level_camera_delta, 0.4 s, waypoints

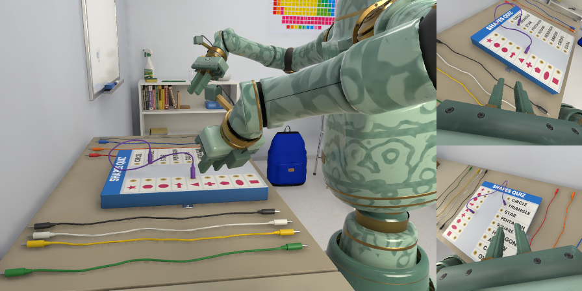R -72 133 1151, -48 71 -52, -73 1 69, 22. L -14 226 687, -38 68 63, 85 0 52, 22. Base. Camera 359, 0 26 97, 100 -1 0

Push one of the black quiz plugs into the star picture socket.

R500500501500500500500 L500500501500500500500 B497507524
